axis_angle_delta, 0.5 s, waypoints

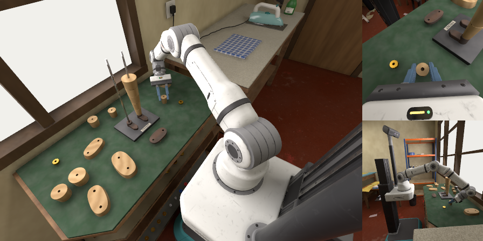R 561 -209 808, -52 48 -71, 67 74 0, 32. Base. Camera 48 319 1443, 40 -53 -75, -81 -58 -2

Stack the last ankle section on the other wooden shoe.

position: -2.2 0.7 13.7; rotation: -0.01 0.01 1.00 27.9; gripper: 2.4
